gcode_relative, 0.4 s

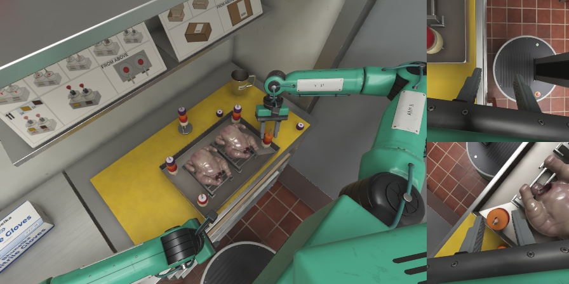R 407 -411 125, -33 28 -90, 65 76 0, 42. L 300 5 91, -7 -43 -90, -98 17 0, 49. Base. Camera 212 73 856, 38 -36 -86, -69 -72 0

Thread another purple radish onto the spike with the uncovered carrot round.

T1 G91 G1 X10.4 Y-20.7 Z31.2
